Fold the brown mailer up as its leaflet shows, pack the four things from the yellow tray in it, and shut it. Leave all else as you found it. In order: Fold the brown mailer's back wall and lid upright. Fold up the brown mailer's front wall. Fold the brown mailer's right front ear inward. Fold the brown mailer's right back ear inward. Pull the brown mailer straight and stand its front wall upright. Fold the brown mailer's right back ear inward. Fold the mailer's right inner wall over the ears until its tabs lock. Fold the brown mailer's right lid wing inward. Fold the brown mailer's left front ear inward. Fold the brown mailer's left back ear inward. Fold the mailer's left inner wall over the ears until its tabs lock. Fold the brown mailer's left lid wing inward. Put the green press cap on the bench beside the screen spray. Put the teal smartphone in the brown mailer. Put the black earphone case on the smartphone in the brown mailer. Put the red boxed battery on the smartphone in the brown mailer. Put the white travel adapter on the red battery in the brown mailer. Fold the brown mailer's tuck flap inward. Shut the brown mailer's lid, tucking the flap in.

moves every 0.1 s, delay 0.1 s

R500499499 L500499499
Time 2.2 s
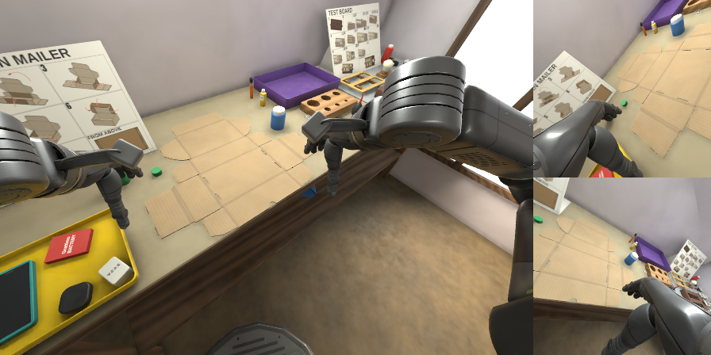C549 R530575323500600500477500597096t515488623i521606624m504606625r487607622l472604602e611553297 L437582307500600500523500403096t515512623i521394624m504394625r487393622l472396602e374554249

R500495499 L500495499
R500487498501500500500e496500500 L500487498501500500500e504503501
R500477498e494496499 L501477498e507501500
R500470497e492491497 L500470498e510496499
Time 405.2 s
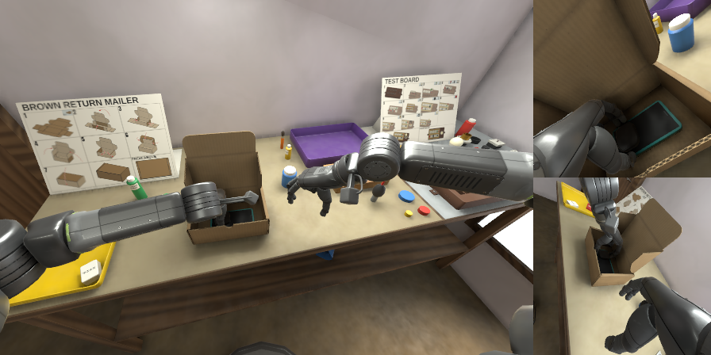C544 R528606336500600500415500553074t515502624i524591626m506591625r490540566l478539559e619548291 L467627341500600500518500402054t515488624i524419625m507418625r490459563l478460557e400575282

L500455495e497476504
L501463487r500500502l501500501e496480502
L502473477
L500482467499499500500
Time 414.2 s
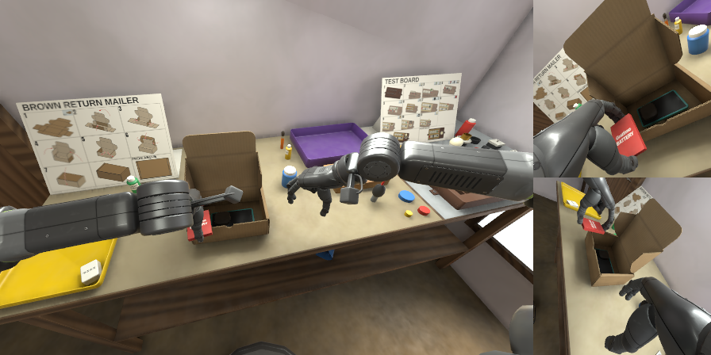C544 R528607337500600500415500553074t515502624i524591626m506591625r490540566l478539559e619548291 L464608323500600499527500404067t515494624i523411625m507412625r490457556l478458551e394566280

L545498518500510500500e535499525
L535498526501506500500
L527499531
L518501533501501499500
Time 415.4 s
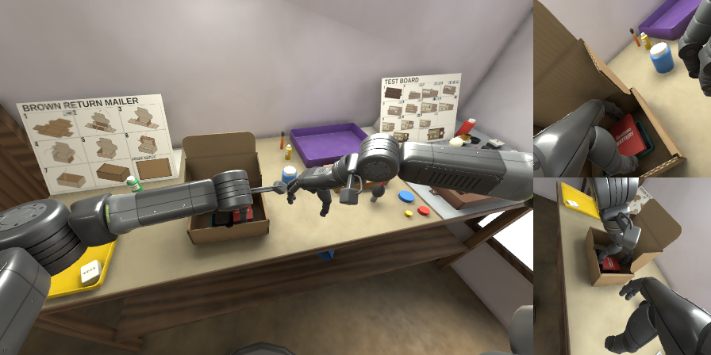C544 R528607336500600500415500553074t515502624i524591626m506591625r490540566l478539559e619548291 L483624344500600500517500402067t515494624i523411625m507412625r490457556l478458551e413572290

L499515499
L499508499
hold
hold
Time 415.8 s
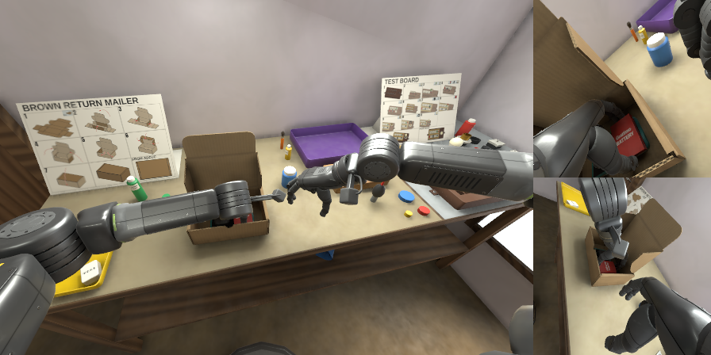C544 R528607337500600500415500553074t515502624i524591626m506591625r490540566l478539559e619548291 L483630344500600500518500402067t515494624i523411625m507412625r490457556l478458551e413576289

hold
hold
hold
L498499499
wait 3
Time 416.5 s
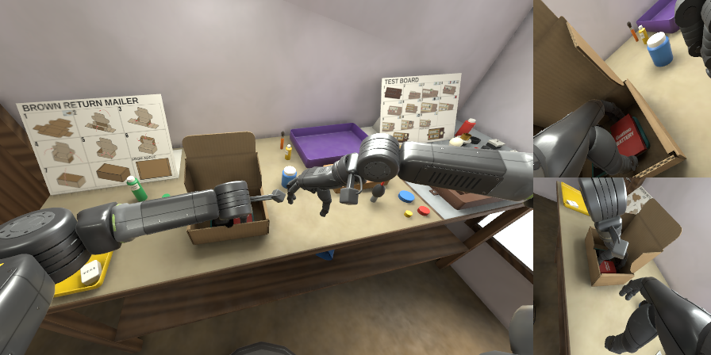C544 R528607337500600500415500553074t515502624i524591626m506591625r490540566l478539559e619548291 L483630344500600500518500402067t515494624i523411625m507411625r490457556l478458551e413576289

Lt501488500i500506501m499507500
Lt500496500i500502500m500502500
Lt500501500i500499500m500499500
Lt500501500i500499500
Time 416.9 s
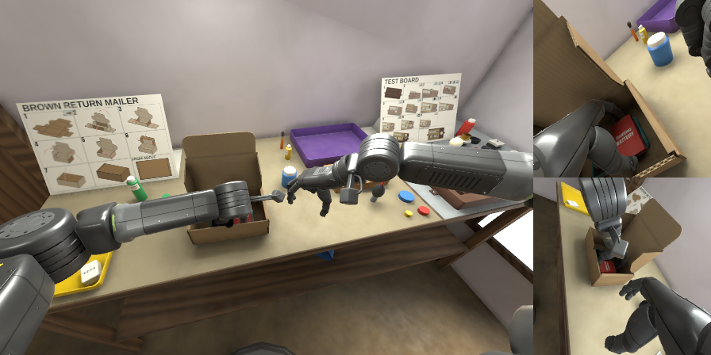C544 R528607337500600500415500553074t515502624i524591626m506591625r490540566l478539559e619548291 L483630344500600500518500402069t515495624i523411625m507411625r490457556l478458551e413576289

Lt500502500i500498500m500498500
Lt500502500i500497500m500498500
Lt500505500i500495500m500495500r500501501l500501501
Li500497500m500494500r500500503l500500503
Lm500494500r500502506l500501504
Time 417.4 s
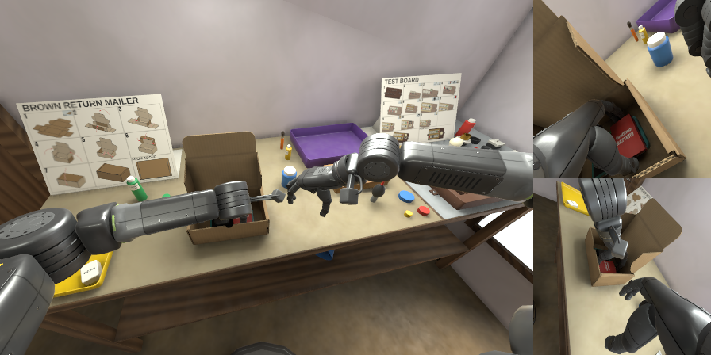C544 R528607337500600500415500553074t515502624i524591626m506591625r490540566l478539559e619548291 L483630344500600500518500402075t515498624i523407625m507409625r490457556l478458551e413576289

Lt500501500r500501504l501503504
L499495499r500503504l501502505
L500479499m499498500r500502503
L500461498r500501503e498479505
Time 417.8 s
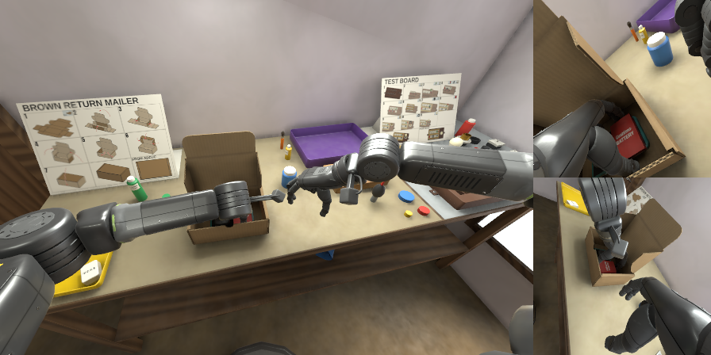C544 R528607337500600500415500553074t515502624i524591626m506591625r490540566l478539559e619548291 L483629344500600500518500402081t515501624i523406625m507403625r490460562l478461557e413575289

L500453496m499500500l500500502e498473506
L499457492m500502500r500500502
L496468483m500503500r500499502
L491477473
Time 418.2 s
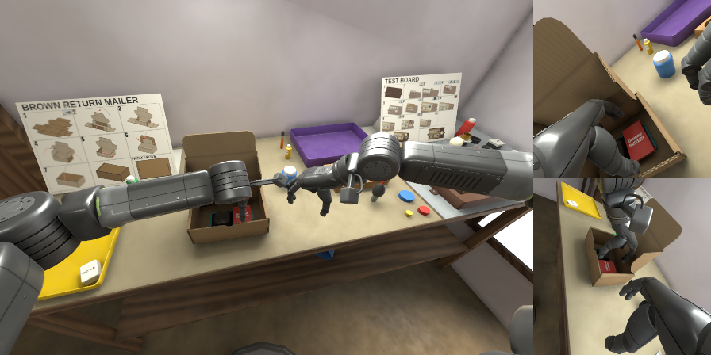C544 R528606336500600500415500553074t515502624i524591626m506591625r490540566l478539559e619548291 L483614343500600500518500402081t515501624i523406625m506403625r490460565l478461559e412567290

L483487463m500502500
L475493459t500498500i500502500m501503500
L465498463499498500500t500496500r500500499e464499479
L456500470499497500500t500487501i500506501m500506500r500500497l501500498e461498474
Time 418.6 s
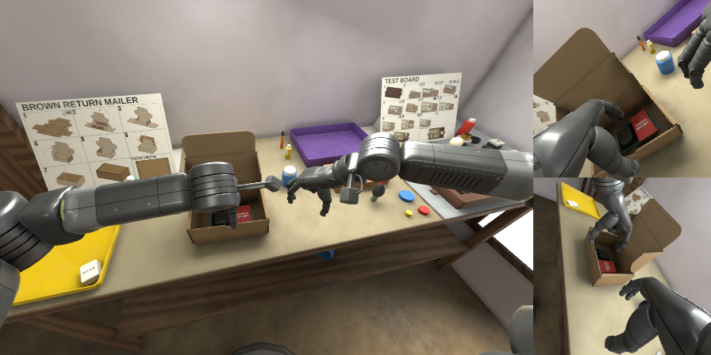C544 R528606336500600500415500553074t515502624i524591626m506591625r490540566l478539559e619548291 L476608329500600500518500402078t515500624i523407625m506407625r490460566l478461560e401566285

L449501479500496501500t500497500i500503500m500503500r500501500l501500500e457497468
L444501485500496500500t500491500i500506500m500505500r500500499l501500499e457498462
L442500488500495500500t500502499i500500499m500502500r500500502l500500501e457497457
L442501488499495500500t500498500i500504500m500505500e459497454
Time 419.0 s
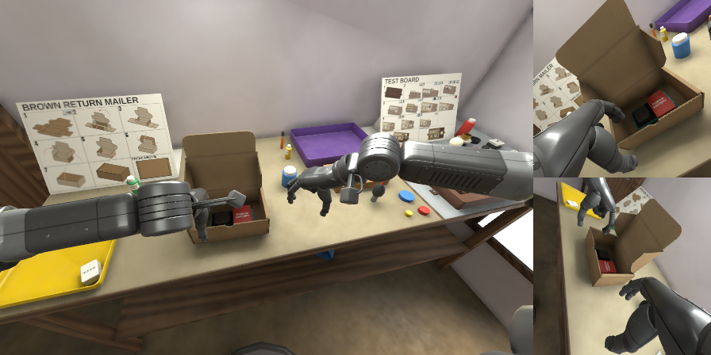C544 R528606337500600500415500553074t515502624i524591626m506591625r490540566l478539559e619548291 L457608321500600501523501403064t515491625i523412625m506412625r490460565l479461559e384565270

L446501488499495500500t500494500i500504500m500505500r500500501
L450503489500495500500t500498500i500503500m500502500
L457503489500495500500m500501500
L464505489500494501500t500491499i500506500m500506499r500500498l500500498
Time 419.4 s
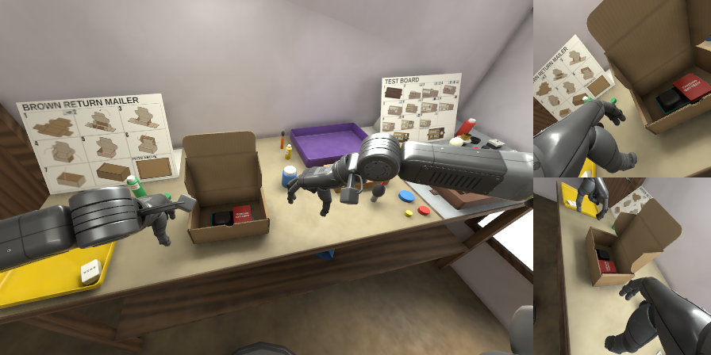C544 R528606337500600500415500553074t515502624i524591626m506591625r490540566l478539559e619548291 L437609317500600500529500404057t515488625i523416625m506416625r490460566l479461560e373564254

L469506489500494501500t500499500i500502500m500502500r500499500l501500500
L471506489500494500500t500496500i500505500m500505500r500500501
L472505489500494500500t500499500i500504500m500504501r500500501l500500501
L472505489500493500500t500492499m500503500r500500499l500500499
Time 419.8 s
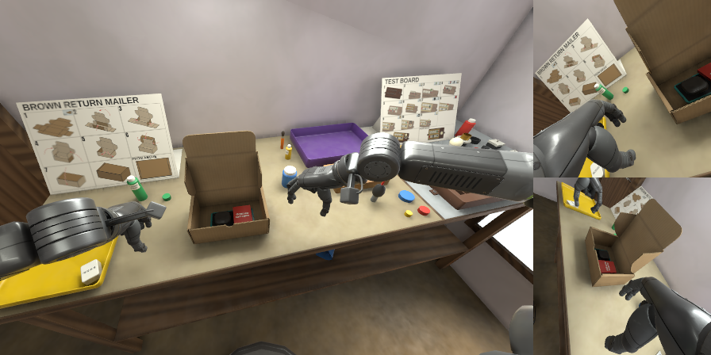C544 R528606337500600500415500553074t515502624i524591626m506591625r490540566l478539559e619548291 L426611314500600500536500407051t515485624i523419625m506419625r490459566l479461559e369564245

L472506489500493500500t500499500i500501500m500501500r500500499l499500500e492495475
L472505489500494500500t500496500i500505500m500505500r500500501l501500500
L472505489500494500500t500497500r500500501l500500501
L472505489500494500500
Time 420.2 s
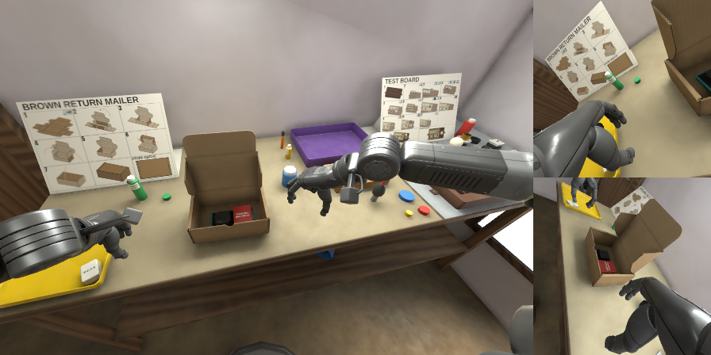C544 R528606337500600500415500553074t515502624i524591626m506591625r490540566l478539559e619548291 L415613310500600500544500410043t515481624i523423625m506423625r490460566l478461559e366562235

L472505489500494500500t500497500i500505500m500505500
L471505490500494501500t500497500i500505500m500505500
L472507490500493501500i500505500m500505500
L472508490500493500500t500497500i500505500m500505500
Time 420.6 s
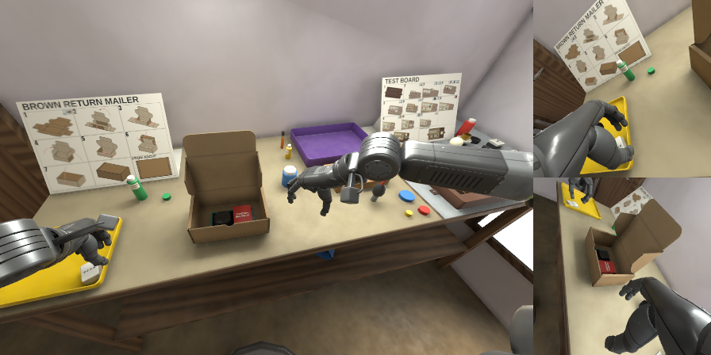C544 R528606337500600500415500553074t515502624i524591626m506591625r490540566l478539559e619548291 L404616306500600500551500414032t515477624i523430625m506430625r490460566l478461560e364561225

L472510489500493500500t500497500i500505500m500505500
L474510489500495500500t500497500i500505500m500504500
L483507493500496500500t500496500
L492502497t500496500
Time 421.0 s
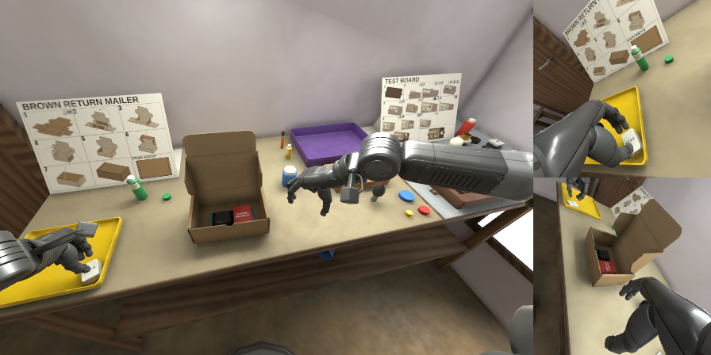C544 R529606337500600500415500553074t515502624i524591626m506591625r490540566l478539559e619548291 L393620301500600500559500419022t515473624i523436625m506436625r490460566l478461560e363560215

Lt500498500
Lt500494499i500504499m500504499r500500499l501500499
Lt500499500i501500500m500501500r500500499l501500500
Lt500496499i500502499m500502499l500500499
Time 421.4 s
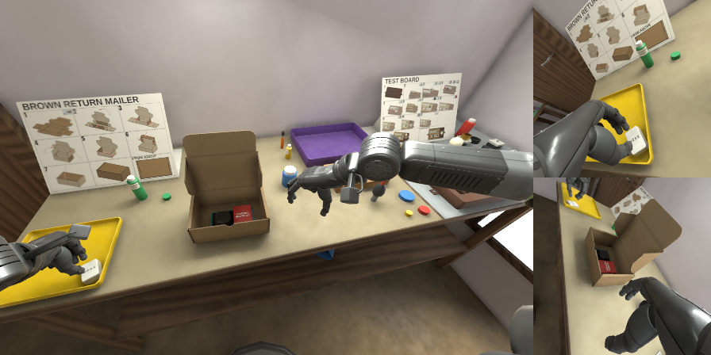C544 R528606337500600500415500553074t515502624i524591626m506591625r490540566l478539559e619548291 L392620301500600500559500420017t515470624i523438625m506437625r490460566l478461560e363560215

L501500500t500501501i500498501m500498501r500500501l500500501
L502500501l500500501
Ll501500500
Li500499500
hold
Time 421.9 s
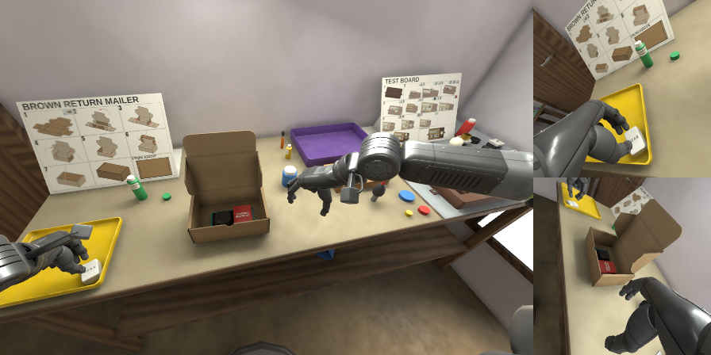C544 R528606337500600500415500553074t515502624i524591626m506591625r490540566l478539559e619548291 L392621302500600500559500420017t515469625i524437626m506437626r490460567l479461560e363560216

hold
L500504500500502500500
L500509500500503500500
L499513499500503500500
L499512499
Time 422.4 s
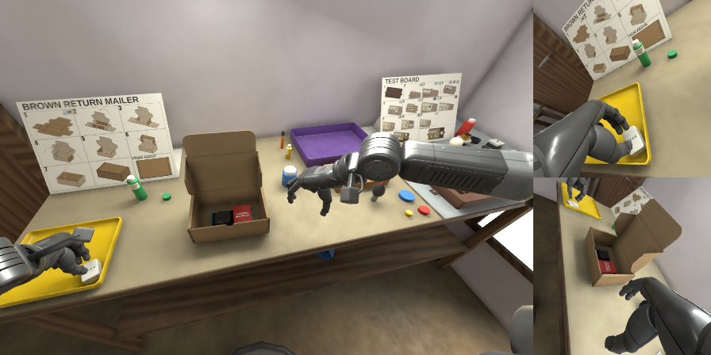C544 R528606337500600500415500553074t515502624i524591626m506591625r490540566l478539559e619548291 L392623302500600500557500418017t515469625i524437626m506437626r490460567l479461560e363561215

L499510500
L500508501
L500505504
L499503507
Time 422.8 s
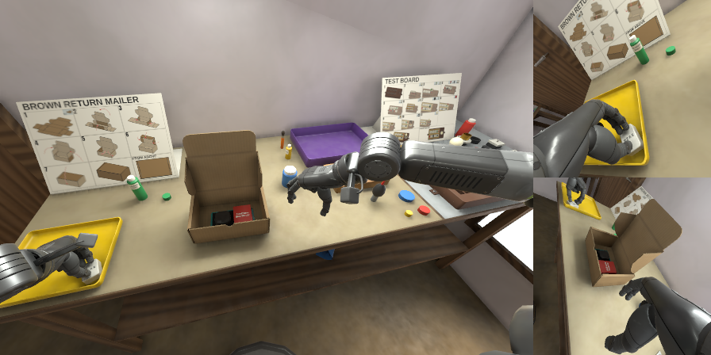C544 R528606337500600500415500553074t515502624i524591626m506591625r490540566l478539559e619548291 L392626302500600500557500418018t515469625i524437626m506437626r490460567l479461560e363561216

L498503510
L497503510
L498503507
L499502503
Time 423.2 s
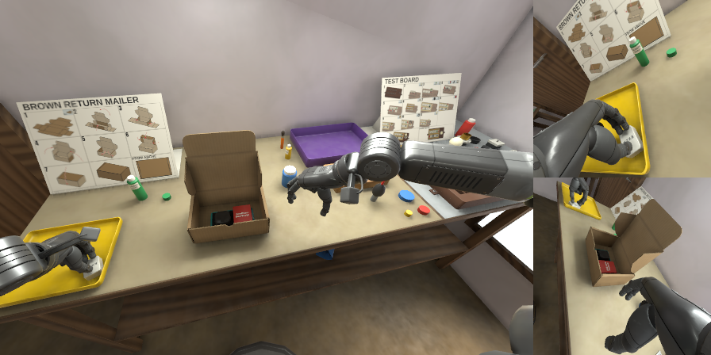C544 R528606337500600500415500553074t515502624i524591626m506591625r490540566l478539559e619548291 L391626305500600500557500418018t514470625i524437626m506437626r490460567l479461560e363562219

L500497500t501498499
L500491499t501500499i500498500m500498500
L500490500t501502500m500497500
L500492500t500503500
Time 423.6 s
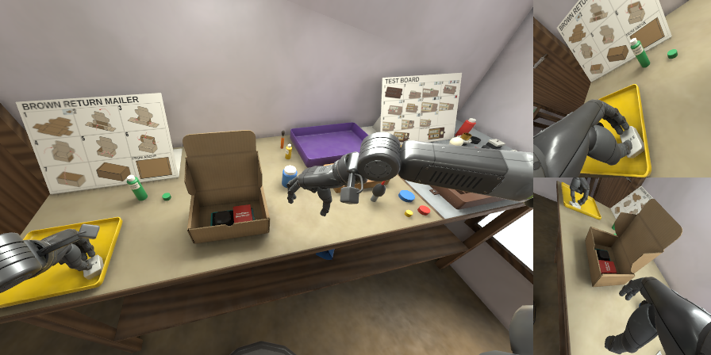C544 R529606336500600500415500553074t515502624i524591626m506591625r490540566l478539559e619548291 L391625305500600500557500418018t515469624i524436626m506436626r490460567l479461560e364562218

Lt500505501i500496500m500496500
L500497499t500503500i500498500m500498500
Lt500506500i500494500m500495500
L501498498t500504500i500496500
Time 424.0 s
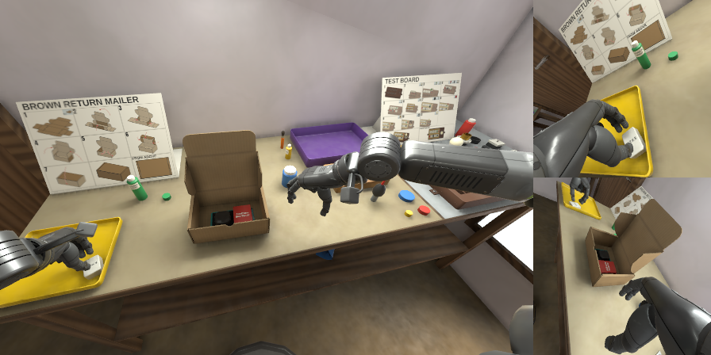C544 R528606337500600500415500553074t515502624i524591626m506591625r490540566l478539559e619548291 L391623305500600500557500418027t515474624i524432626m506432626r490460567l479461560e363562218

hold
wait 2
Lt500502500i500499500m500499500
Lt500503500i500497500m500497500
hold
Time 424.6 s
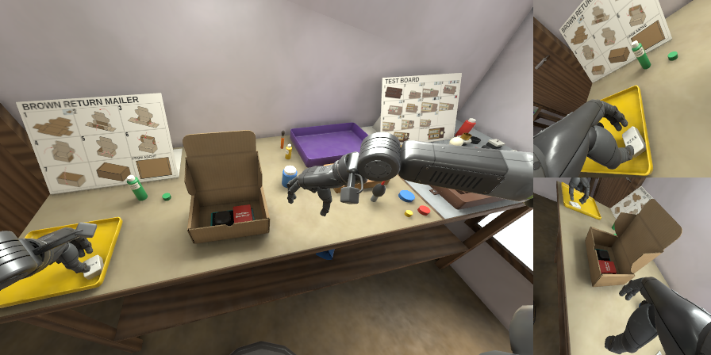C544 R528606337500600500415500553074t515502624i524591626m506591625r490540566l478539559e619548291 L391623305500600500557500418034t515478625i524429626m506428626r490460567l479461560e363562218

hold
L500499499t500502500i500499500
L500498499t500503500i500497500m500497500
hold
hold
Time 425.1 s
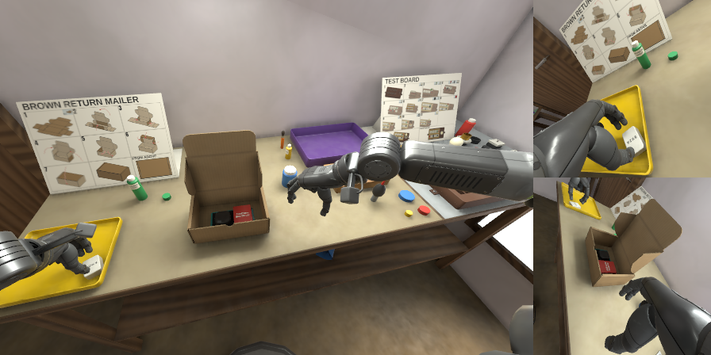C544 R528606337500600500415500553074t515502624i524591626m506591625r490540566l478539559e619548291 L391623305500600500557500418040t515481625i524426626m506425626r490460567l479461560e363561217

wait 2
Lt500502500i500499500m500499500
L500499499t500503500i500498500m500498500
Lt500502500
L501498499t500504500i500496500m500496500
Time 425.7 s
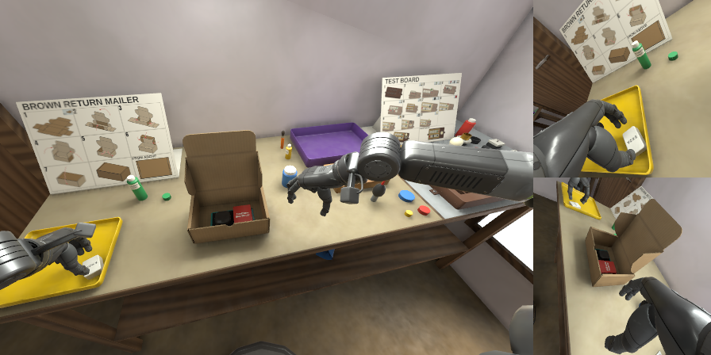C544 R528606337500600500415500553074t515502624i524591626m506591625r490540566l478539559e619548291 L391623305500600500557500418048t515485625i524422626m506422626r490460567l479461560e363561217

L501498499
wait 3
Lt500502500i500498500m500498500
Lt500504500i500497500m500497500
L500498499i500497500
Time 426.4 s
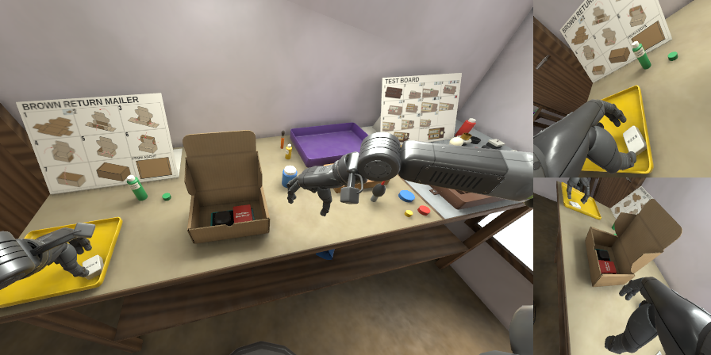C544 R528606337500600500415500553074t515502624i524591626m506591625r490540566l478539559e619548291 L391622304500600500557500418054t514488625i524418626m506418626r490460567l479461560e363561217

hold
hold
hold
L500507500500498500500t501499500m500501500
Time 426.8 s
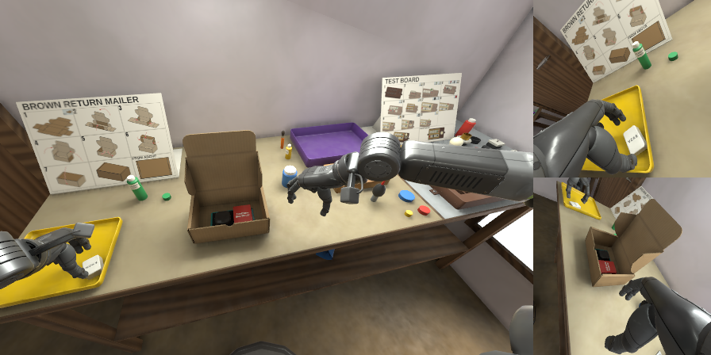C544 R528606337500600500415500553074t515502624i524591626m506591625r490540566l478539559e619548291 L391622304500600500557500418060t514491625i524416626m507416626r490460567l479461560e363561217

L500514501500496500500e501503508
L500518501500496500500e501503509
L500515501
L500514500
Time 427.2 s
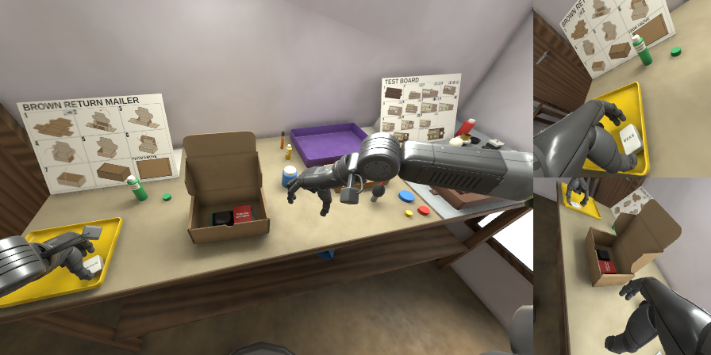C544 R528606337500600500415500553074t515502624i524591626m506591625r490540566l478539559e619548291 L391628305500600500560500420059t515490625i524416626m507417626r490460567l479461560e364562219

L500512499
L500509499m500499500
L500506499
L501505499499500500500m500499500
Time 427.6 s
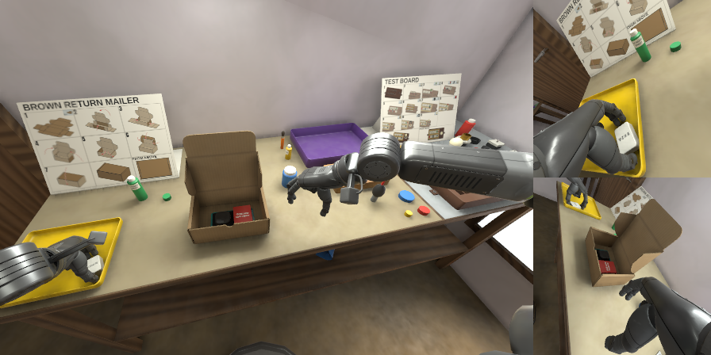C544 R528606337500600500415500553074t515502624i524591626m506591625r490540566l478539559e619548291 L391631305500600501560501420059t515490624i524416626m506417625r490460567l479461560e364563220

Lt500498500i500502500m500502500
Lt500496500i500501500r500500499
Lt501490500i500504500m500505500r500500497l500500498
Lt501483499i499507500m500508499l500500497
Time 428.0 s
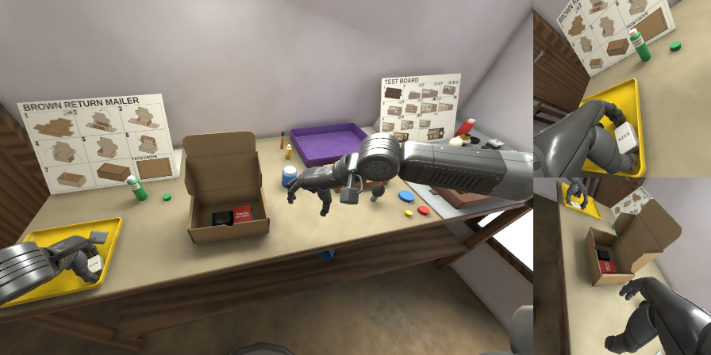C543 R528606337500600500415500553074t515502624i524591626m506591625r490540566l478539559e619548292 L391631305500600500560500420058t515490624i524416626m506417625r490460566l479461559e363564220

Lt501482498i499508499r500500497
Lt501483498i500508499m500507499r500500497l501500497
Lt501486498i500509499m500509499r500500497
Lr500500497l501499498
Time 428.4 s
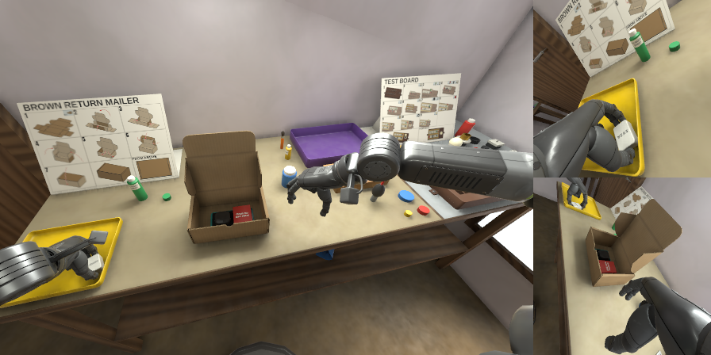C543 R528606337500600500415500553074t515502624i524591626m506591625r490540566l478539559e619548292 L391631305500600500560500420044t515482624i523422625m506423625r490460562l479461555e363564220

Lt501486498r500500497l500500498
Lt501484497m500509498l500500498
Lr500499497l500500498
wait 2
Lr499499499l500499499
hold
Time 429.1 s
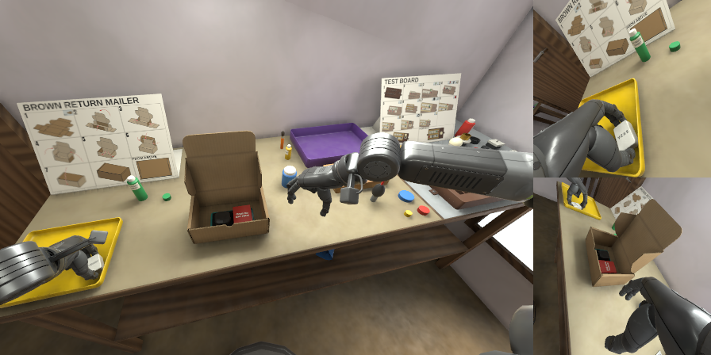C543 R528606337500600500415500553074t515502624i524591626m506591625r490540566l478539559e619548292 L391631305500600500560500420043t515482624i524423625m507424625r490459557l479459552e363564220

hold
L499504499r500499499l500499499
L499501499
L499497499
L499490499
L500482499
L501475500
